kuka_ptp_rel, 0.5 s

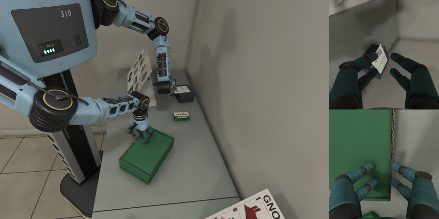R joints 58 -10 -106 66 61 -69 -98, 348 117 882, 4 0 -100, -100 -7 -4, 32, tips 19 -27 129, 19 21 129, -19 21 129, -19 -22 129. L joints 48 65 -101 99 36 -105 -18, 277 509 945, -25 83 -50, -15 48 87, 24, tips 18 20 131, 19 -20 131, -19 -21 131, -19 20 131. Torso joints 881. Base. Camera 684 -289 1524, -36 66 -66, 84 54 8

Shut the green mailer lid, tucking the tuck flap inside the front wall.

R: PTP_REL {A1 1.66, A2 1.79, A3 0.93, A4 3.76, A5 0.31, A6 -1.79, A7 1.39}
R: GRIP(53.4)
R: SET_thumb({thumb_x 0.0, thumb_y -5.4, thumb_z 0.0})
R: SET_index({index_x 0.0, index_y 7.8, index_z 0.9})
R: SET_middle({middle_x 0.0, middle_y 7.5, middle_z 1.1})
R: SET_ring({ring_x 0.0, ring_y -7.5, ring_z 0.9})
L: PTP_REL {A1 0.03, A2 -0.01, A3 0.01, A4 0.04, A5 0.02, A6 -0.08, A7 -0.01}
L: GRIP(24.3)
